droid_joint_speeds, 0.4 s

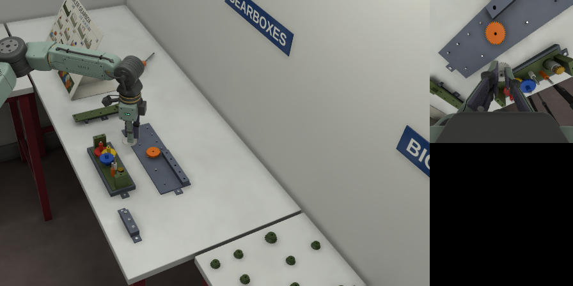R joints -30 104 84 99 -105 -94 -12, 701 -178 891, 1 0 -100, -85 -53 -1, 12. Torso joints 592. Base. Camera -121 -1043 1921, 63 41 -66, 61 -78 9

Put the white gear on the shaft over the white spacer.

[-0.04, 0.13, -0.19, 0.42, -0.21, -0.01, -0.42, 0.93, -0.002, 0.000, 0.000, 0.000]
